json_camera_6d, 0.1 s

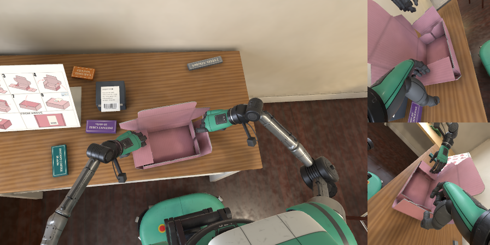R 97 31 999, -17 24 95, -97 10 -20, 24, tips 16 20 106, 16 74 107, 7 44 74, -10 40 66, -22 39 59. L -202 108 1015, -18 26 95, -82 49 -29, 74, tips 15 -2 124, 21 -90 126, 4 -93 126, -12 -92 122, -27 -92 108. Base. Camera 1105, 13 -32 -94
{"right": {"position": [0.097, 0.031, 0.999], "rotation": [0.148, 0.964, -0.219, -0.974, 0.104, -0.200], "gripper": 0.024, "thumb": [0.016, 0.020, 0.106], "index": [0.016, 0.074, 0.107], "middle": [0.007, 0.044, 0.074], "ring": [-0.010, 0.040, 0.066], "little": [-0.022, 0.039, 0.059]}, "left": {"position": [-0.202, 0.108, 1.015], "rotation": [0.541, 0.832, -0.125, -0.821, 0.491, -0.291], "gripper": 0.074, "thumb": [0.015, -0.002, 0.124], "index": [0.021, -0.090, 0.126], "middle": [0.004, -0.093, 0.126], "ring": [-0.012, -0.092, 0.122], "little": [-0.027, -0.092, 0.108]}, "base": [0.000, 0.000, 0.000]}

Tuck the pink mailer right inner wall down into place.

{"right": {"position": [0.125, 0.033, 1.003], "rotation": [0.174, 0.953, -0.246, -0.959, 0.108, -0.261], "gripper": 0.028, "thumb": [0.016, 0.018, 0.106], "index": [0.016, 0.076, 0.107], "middle": [0.007, 0.043, 0.074], "ring": [-0.010, 0.040, 0.066], "little": [-0.021, 0.039, 0.060]}, "left": {"position": [-0.206, 0.114, 1.024], "rotation": [0.537, 0.833, -0.137, -0.818, 0.474, -0.325], "gripper": 0.073, "thumb": [0.015, -0.003, 0.124], "index": [0.021, -0.084, 0.125], "middle": [0.004, -0.095, 0.127], "ring": [-0.012, -0.091, 0.122], "little": [-0.028, -0.093, 0.108]}, "base": [0.000, 0.000, 0.000]}
